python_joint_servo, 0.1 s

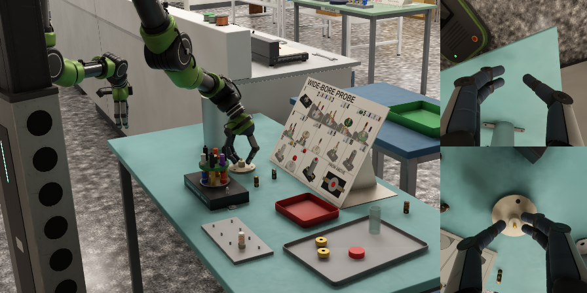R joints -27 24 40 -42 -72 -71, 538 -65 796, 0 0 -100, -41 91 0, 25, tips 0 -22 146, 12 20 146, -12 21 147. L joints 25 -15 99 -21 -48 -146, 373 392 855, 0 -1 -100, 64 77 0, 30, tips 0 24 145, 12 -23 146, -12 -22 146. Torso joints 785. Base. Camera -608 -1484 1511, 56 75 -34, 79 -61 -5
right.servo_j([-0.474, 0.422, 0.705, -0.737, -1.265, -1.240])
right.gripper.move(0.025)
right.move_thumb(0.000, -0.022, 0.146)
right.move_index(0.012, 0.020, 0.146)
right.move_middle(-0.012, 0.021, 0.147)
left.servo_j([0.444, -0.270, 1.726, -0.367, -0.841, -2.545])
left.gripper.move(0.030)
left.move_thumb(0.000, 0.024, 0.145)
left.move_index(0.012, -0.023, 0.146)
left.move_middle(-0.012, -0.022, 0.146)
torso.move(0.785)
base.move(0.000, 0.000, 0.000)

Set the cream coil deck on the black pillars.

right.servo_j([-0.474, 0.438, 0.661, -0.744, -1.242, -1.218])
right.gripper.move(0.017)
right.move_thumb(0.000, -0.017, 0.146)
right.move_index(0.012, 0.016, 0.146)
right.move_middle(-0.012, 0.016, 0.147)
